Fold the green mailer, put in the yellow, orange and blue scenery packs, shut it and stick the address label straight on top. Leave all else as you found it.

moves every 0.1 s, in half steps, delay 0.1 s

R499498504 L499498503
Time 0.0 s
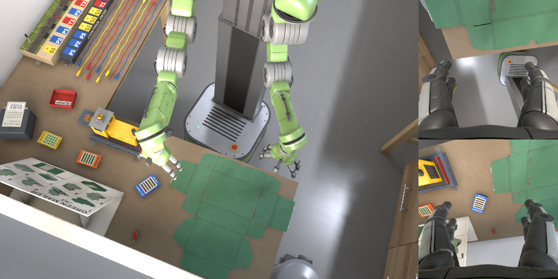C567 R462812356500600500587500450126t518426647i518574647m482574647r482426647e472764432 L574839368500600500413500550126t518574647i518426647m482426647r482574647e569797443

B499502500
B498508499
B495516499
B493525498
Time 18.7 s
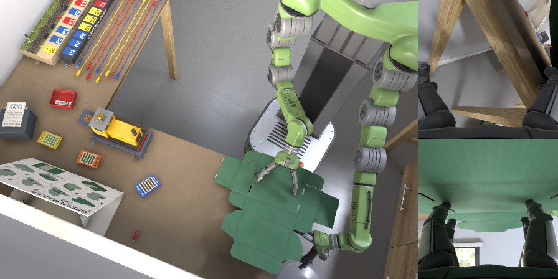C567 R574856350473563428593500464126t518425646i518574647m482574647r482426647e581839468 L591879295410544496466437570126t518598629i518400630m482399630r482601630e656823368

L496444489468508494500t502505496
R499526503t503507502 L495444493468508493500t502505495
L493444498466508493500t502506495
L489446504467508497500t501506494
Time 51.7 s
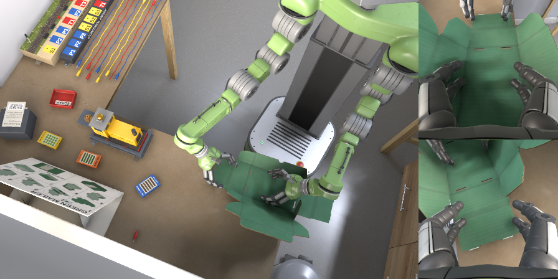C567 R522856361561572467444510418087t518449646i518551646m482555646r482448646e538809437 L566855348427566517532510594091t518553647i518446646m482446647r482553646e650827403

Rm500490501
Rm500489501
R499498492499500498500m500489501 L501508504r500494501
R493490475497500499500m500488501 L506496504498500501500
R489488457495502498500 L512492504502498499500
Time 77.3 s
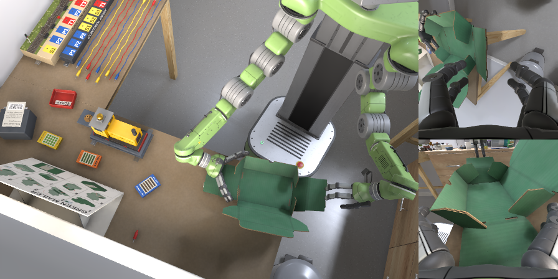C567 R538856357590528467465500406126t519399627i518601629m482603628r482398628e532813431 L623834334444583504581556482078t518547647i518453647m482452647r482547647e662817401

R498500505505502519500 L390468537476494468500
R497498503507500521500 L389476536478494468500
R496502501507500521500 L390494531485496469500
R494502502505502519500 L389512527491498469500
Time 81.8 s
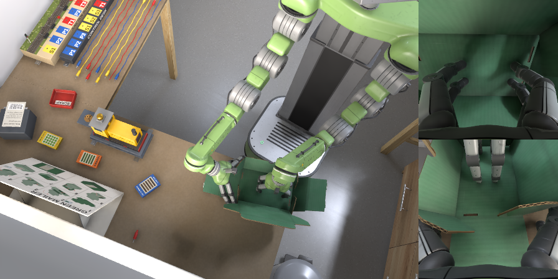C567 R538860353570570486480500402126t518399627i518604628m482594634r482406634e539808424 L570859347500600500598500480078t518547647i518453647m482453646r482547647e626819395

Rt500508506i500487509m500494505r500507505
R503500501499500498500t500510507i500486510m500487508r500513508
R503498501500500494500i500490507r500510506 Lr500497501
R503498501498500490500t500511507i500485507m500486505r500514505
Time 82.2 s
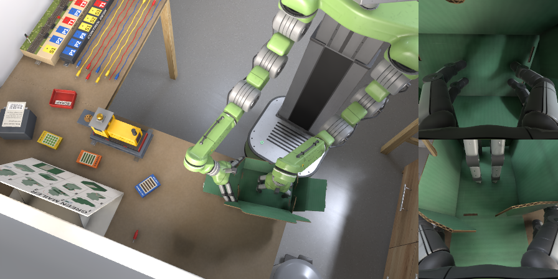C567 R537860353570570485480500402126t518403630i518597632m482591637r482409637e539808424 L570860347500600500598500480078t518547647i518453647m482453646r482547646e627819395

R503498501498498488500t500510507i500486507m500488504r500513505
R503500501498498488500t500511507i500486506m500488504r500512505
R503500501498500488500t500511507i500488506m500489505r500512505
R503498501498500488500t500510506m500490505r500510505
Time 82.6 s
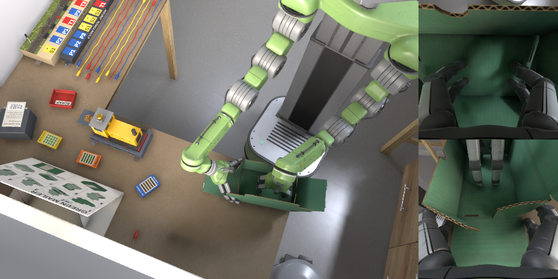C567 R537858353576563485480500402126t518414638i518585639m482577643r482422642e536805423 L570859347500600500598500480078t518547647i518453647m482453646r482547646e626819395

R503498501498500488500t501506504i500495503m500494504r500505503 Lr500496501
R503498501498500488500t501502502i500499501m500496502r500501501 Li500495500
R503498501498500488500i500501501m500499501r500499501
R503496501498500488500t500500501i500501500m500501500r500498500
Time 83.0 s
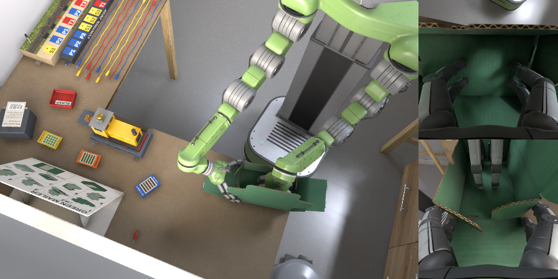C567 R537857353580557484480500402126t518420642i518580642m482574645r482426645e533803422 L570859347500600500598500480077t518547647i518453647m482453646r482547646e627819395

R503498501499500492500t500504503i500495503m500498502r500502502 L503510503
Ri500495503r500502501 L503508503
R503498503499502496500t500504502m500499501r500501500 L503508503502502499500
R507498508497506492500i500497502 L505508502500506500500i500496501
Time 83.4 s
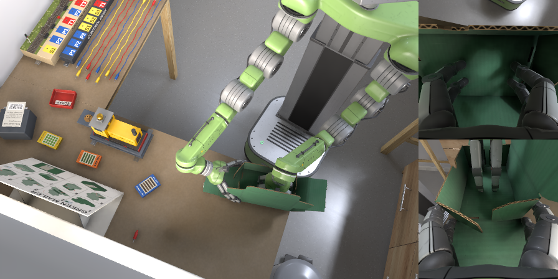C567 R537857353584551483480500402126t518420644i518581643m482574646r482426647e531801421 L570859347500600500598500480078t518547647i518453646m482453646r482547647e627819395

R511500513498508488500r500499500e506528521 L506508504500508500500
R514500514496510484500e509540526 L508508505502510499500
R515500518496510482500i500497501m500500499r500499500e511546530 L508508505502512499500r500499500
R517502517495512481500e512542532 L508508505500512500500i500498500e502508499
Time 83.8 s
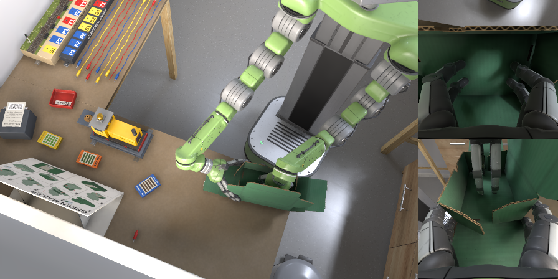C567 R538857355587545478476500403126t518422644i518582643m482575646r482425646e532806425 L571859347500600500597500475080t518547647i518451647m482453646r482545647e627819395

R519502517493512481500 L508508505500512500500i500499500
R516502515494510483500 L510508505500512500500r500500501
R515500512495508487500 L510508503502510499500i500500501
R512500509496506489500 L507502502500508500500i500501500
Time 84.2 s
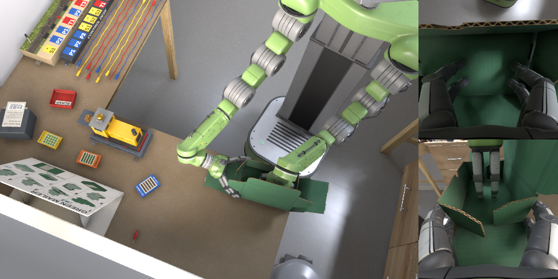C567 R541857358589533469468500405126t518422644i518582642m482578644r482425646e535814431 L572859348500600499595500468080t518547647i518451647m482453646r482546647e628820396

R508500505m500497502 L505476502496504501500r500501500
L505444502489500504500
R505498502 L505414502483500506500i500501500
L508406504481500507500
